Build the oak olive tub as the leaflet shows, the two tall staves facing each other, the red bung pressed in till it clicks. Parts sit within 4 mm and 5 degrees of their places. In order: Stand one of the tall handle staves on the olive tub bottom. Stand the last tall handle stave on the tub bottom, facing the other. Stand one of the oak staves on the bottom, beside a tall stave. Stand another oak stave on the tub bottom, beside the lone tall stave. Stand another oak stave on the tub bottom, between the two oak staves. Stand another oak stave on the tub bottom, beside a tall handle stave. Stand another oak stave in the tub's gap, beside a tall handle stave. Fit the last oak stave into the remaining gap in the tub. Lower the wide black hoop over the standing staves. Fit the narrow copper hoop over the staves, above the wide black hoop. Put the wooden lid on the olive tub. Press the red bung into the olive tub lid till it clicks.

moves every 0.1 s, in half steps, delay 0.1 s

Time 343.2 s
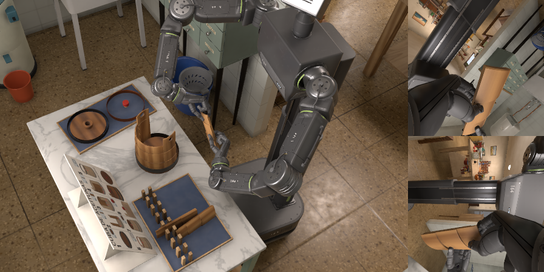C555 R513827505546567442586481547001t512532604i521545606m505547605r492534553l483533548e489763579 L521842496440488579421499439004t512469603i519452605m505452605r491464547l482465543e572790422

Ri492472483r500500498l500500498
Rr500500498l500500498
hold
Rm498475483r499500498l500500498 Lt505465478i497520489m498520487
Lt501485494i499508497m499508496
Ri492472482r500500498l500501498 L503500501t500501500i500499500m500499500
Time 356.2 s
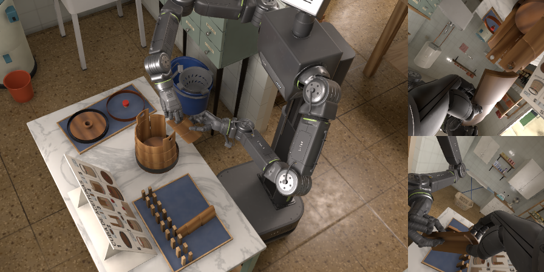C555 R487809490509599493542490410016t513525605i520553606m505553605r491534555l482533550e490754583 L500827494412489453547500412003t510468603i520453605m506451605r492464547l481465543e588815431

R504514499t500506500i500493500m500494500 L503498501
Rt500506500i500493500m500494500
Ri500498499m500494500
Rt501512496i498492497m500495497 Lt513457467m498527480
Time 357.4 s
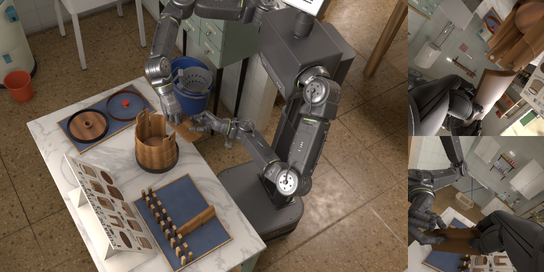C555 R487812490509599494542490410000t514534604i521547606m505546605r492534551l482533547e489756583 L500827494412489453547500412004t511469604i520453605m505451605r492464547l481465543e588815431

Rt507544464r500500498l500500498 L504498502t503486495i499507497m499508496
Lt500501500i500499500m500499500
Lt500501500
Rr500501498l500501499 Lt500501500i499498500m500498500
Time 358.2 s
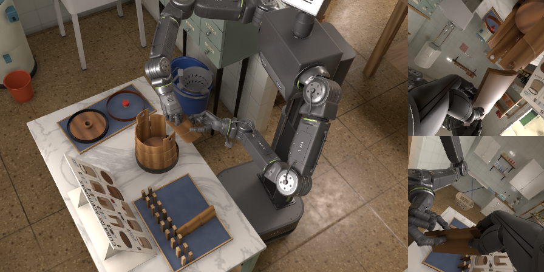C555 R487812490509599494542490410000t514534604i521547606m505546605r492535548l482534544e489756583 L500827494412489453547500412015t511474604i520447605m505445606r492465547l481465543e588815432

Rr500501499l500501499 L514500507t501502500i500498500m500499500r500501504l501502504
R502498503 L530502516t501500500m500502500l501501505
R508504509497494502500 L559506530r500499503l500500503
R516512516495488503500 L584514537501498497500r500499503l500500502e531520513
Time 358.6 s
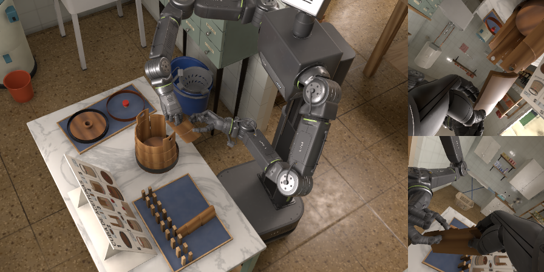C555 R487813490509599494542490410000t513534604i521547606m505546605r492536547l481535543e489756583 L503828495412489453547500412021t512478604i520444605m505443606r492466552l482467548e589816432

R528528530490474507500 L583536511505494482500
R538544542485462510500 L566556472509488467500l501500501
R545558552483452514500e501548540 L531570428513484455500r500501501
R546564556481446515500e505554543 L501574402514482449500
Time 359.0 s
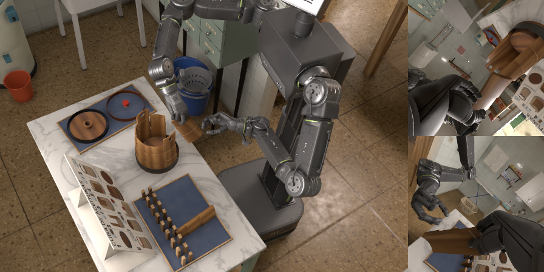C555 R492818495506599488557487419000t513534604i521546606m505546605r492536547l481535543e489761587 L516835495414502449551497414020t512477604i520444605m505444606r492465554l482467549e596818432

R538568556480444516500e507556539 L481574387513482448500l500500501
R528568556480444516500e508556529 L476574383514480447500
R512568553480442516500t506544465i491470481m498477484e510552525 L474574384514480447500
R496566551480442516500e509550513 L474572384514480447500
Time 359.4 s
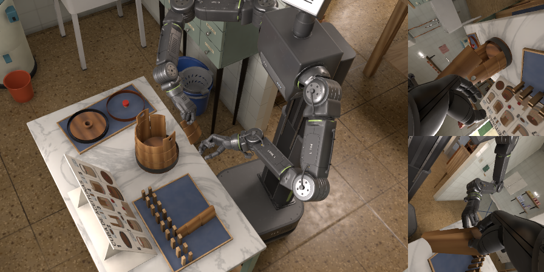C555 R498831504502597477582485445000t513534604i521546606m505546605r492536547l481535543e490770594 L513850475426533441558486419020t512477604i520444605m505444606r492466555l482467550e599809424

R479568548480442516500e508548502 L474572384513482445500
R467568544480444516500e507544493 L473574383513482445500
R458570541480444516500e505542479 L473574383516482445500
R454572539480446516500i491471482m497475482e506538477 L473574383516480445500
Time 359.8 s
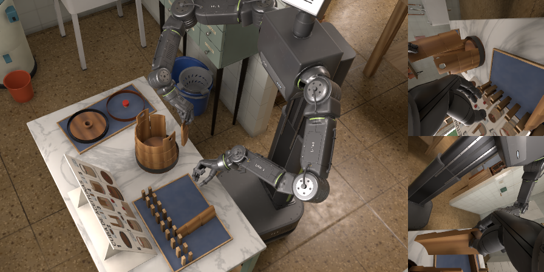C555 R494843512503594465597489479000t512534604i521545606m506547606r492536547l481535543e492779596 L509864454448559438559473424020t512477604i520444605m505444606r492466555l482467550e596801419

R464568529485458513500 L474572392514480449500
R479560519491474508500 L477568406513484455500
R491542508t513543466i492475484m497472480 L485556435509488470500
R501526504i494479486m496470478 L494542466506494484500
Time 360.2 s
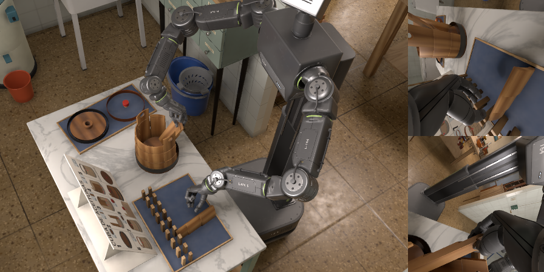C555 R488855516506590458600495503000t501538601i518537603m507549607r492536547l481535543e493786592 L505878435475575439557461428020t512477604i520444605m505444606r492466555l482467550e586795418

Rt522536472m496472481 L500524490
R504504502t523525481i497490494
Rt520518487i499496499m496477484
hold
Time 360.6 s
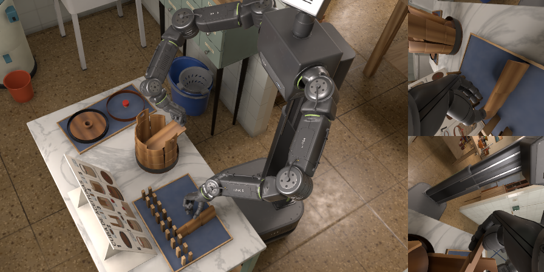C555 R488857517506590458600495504000t498559589i514523595m506543604r492536547l481535543e494788591 L505883432479578440557460428020t512477604i520444605m505444606r492466555l482467550e582795419

Ri499496497
Rt521517487i498494495m496477484
hold
R503496501
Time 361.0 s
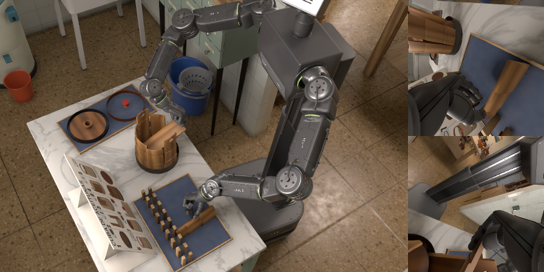C555 R488857517506591458600495504000t497558589i515524596m506543604r492536547l481535543e494788591 L504883432479578440557460428020t512477604i520444605m505444606r492466555l482467550e582795419

R502496499
hold
hold
hold
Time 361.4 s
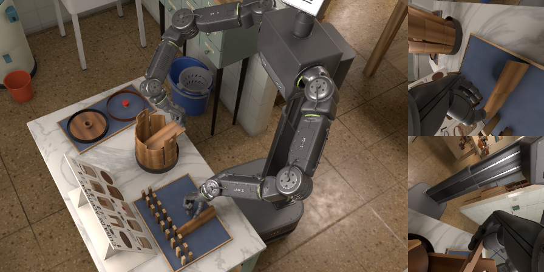C555 R488857516506591458600495504000t497558589i515524596m506543604r492536547l481535543e493788591 L505883432479578440557460428020t512477604i520444605m505444606r492466555l482467550e582795419

R503498501499502498500
R503498501498506494500
R502498503500512486500
R502498503500518478500
R501498502500524471500
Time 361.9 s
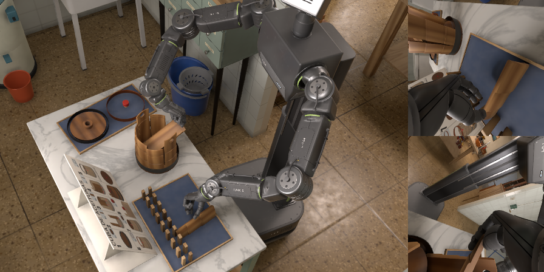C555 R488857516508590458600491500000t496558589i515524596m506542604r492536547l481535543e494789591 L505883432479578440557460428020t512477604i520444605m505444606r492466555l482467550e582795419

R502498503499526470500
R502498503500528468500
R502498503499528467500
R502500503499528467500e509520499
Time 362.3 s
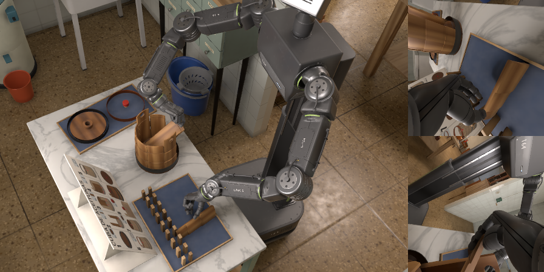C555 R488857516519587455594471483000t496558589i515524596m506542604r492536547l481535543e496794592 L504883432479578440557460428020t512477604i520444605m505444606r492466555l482467550e582795419

R502500503499526467500
R504500502500526468500
R504498502500528468500
R502498503499528467500
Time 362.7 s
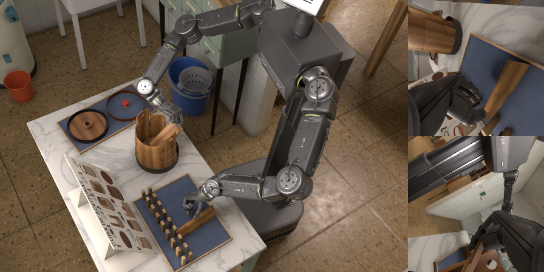C555 R489857516528583452584454470000t496558589i515524596m506542604r492536547l481535543e497796592 L504883432479578440557460428020t512477604i520444605m505444606r492466555l482467550e582795419

R502498503499528467500
R504500502499528467500
R504500502499528467500
R502500503499528467500e525536515
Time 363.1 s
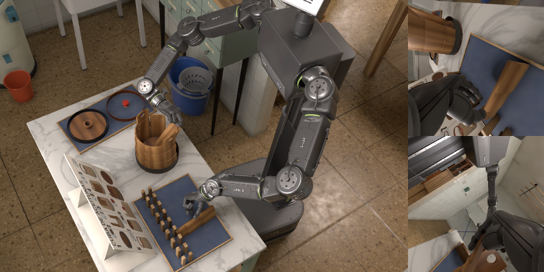C555 R489857516536576446566439457000t496558589i515524596m506542604r492536547l481535543e500801594 L505883432479578440557460428020t512477604i520444605m505444606r492466555l482467550e582795419

R503500505500528468500
R503500505500528468500e531540520
R505498504499528467500
R505498504499526470500e534538518
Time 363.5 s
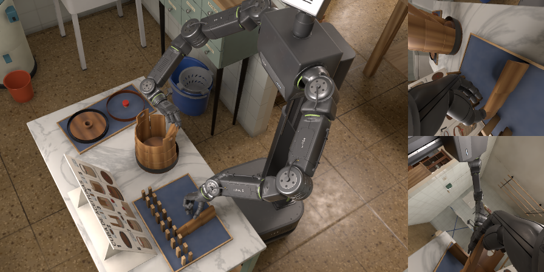C555 R489857516541569440544428447000t496559589i515524596m506542604r492536547l481535543e504806598 L504883432479578440557460428020t512477604i520444605m505444606r492466555l482467550e582795419

R504500502500524471500
R504500502500518478500e527528511
R504498502500512486500i499496496
R503498501500506493500
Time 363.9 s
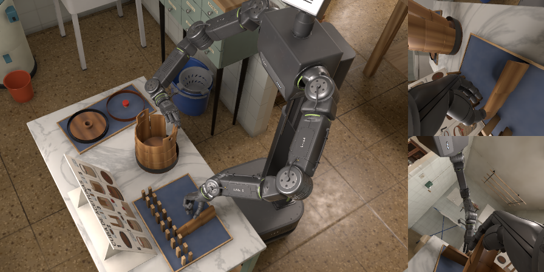C555 R490856517543561434522422442000t496559589i515524596m506542604r492536547l481535543e510812602 L505883432479578440557460428020t512477604i520444605m505444606r492466555l482467550e582795419

R501498502t521516488i498496497m497479485
hold
Rt521517487i499497498m496478484
hold
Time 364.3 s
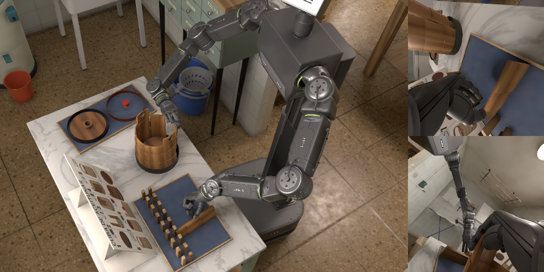C555 R490856517544560433518421441000t496559589i514524596m506542604r492536547l481535543e511813602 L504883432479578440557460428020t512477604i520444605m505444606r492466555l482467550e582795419

hold
R502500499499500498500 L503502501
R501504494499500496500e506512481 L503506501
R500506493500500493500t520513492i499498498m497481487e508516476 L503510501
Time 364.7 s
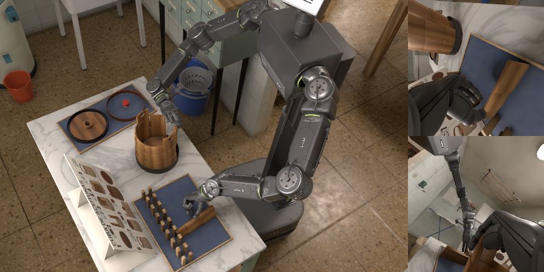C555 R490856516544559432518421442000t496559589i515524596m506542604r492536547l481535543e511813602 L505883432479578440557460428020t512477604i520444605m505444606r492466555l482467550e582795419

R500506493502500492500t519509496i499500500m497483489e506516474 L503510501
R500506493502500492500t519506500i500502502m497485491r500500501l501500501 L504512502
R500506493500500493500t519507498 L504512502500498500500
R499508496499500496500t519509497i500498499m497484490e506512477 L503512501
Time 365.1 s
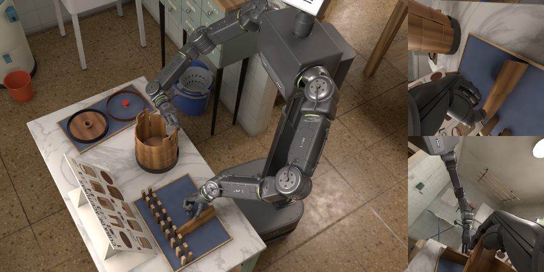C555 R489858515547558433514420441000t496558590i515526597m506542604r492536547l482535543e512816599 L505885432479577440557460428020t512477604i520444605m505444606r492466555l482467550e582796420

R502508499t520511495i498495497m497482489e506512481 L501510502
R503510501t520512494i498494496 L501510502
R504510502 L503510501
R501510502t521514492i497494495m497481488 L504512499
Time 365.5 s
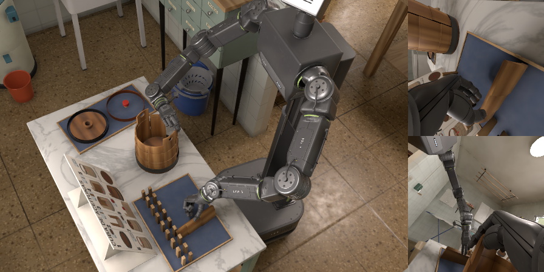C555 R489860514548556433512420441000t496558591i516528599m506542604r492536548l482535544e513818596 L505887432480578440557460429020t512477604i520444605m505444606r492466555l482467550e581797421

R501512502t521515491i497494495m497480487 L504512499
R503516501 L504512499
R501498502t521515490m497479485 L499494503
hold
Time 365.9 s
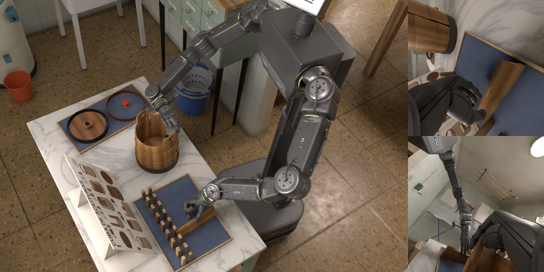C555 R489860514548557433513420442000t496559590i515526597m506543605r492536548l482535544e513818594 L506889431480578440558460429020t512477604i520444605m505444606r492466555l482467550e581799422

Rt521515489i498494496m496477484 L495490503
Rt521516488
Rt522517487m496477484r500500499
R504498502t522518486i496492493 L504498502
